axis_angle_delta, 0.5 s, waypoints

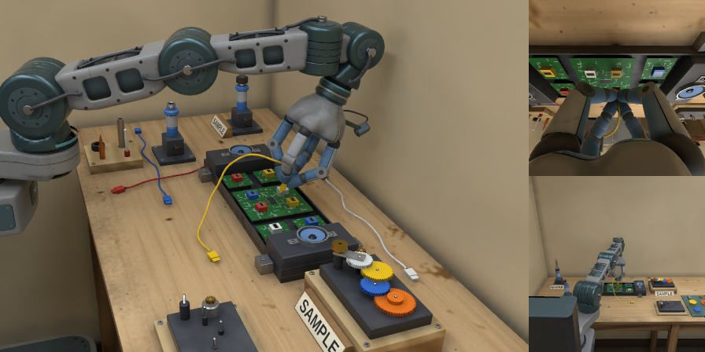R 611 -212 863, -46 -2 -89, -60 -73 33, 3, tips 0 -13 154, 12 0 154, 0 9 151, -7 0 152. Base. Camera 236 -1133 1359, 30 84 -45, 94 -33 3

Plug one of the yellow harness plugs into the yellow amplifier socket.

position: 0.4 0.0 -0.2; rotation: -0.03 -0.60 0.80 19.7; gripper: 0.0; thumb: 0.0 2.1 -1.3; index: -3.1 0.0 -2.3; middle: 0.0 -2.5 -1.9; ring: 2.6 0.0 -2.0
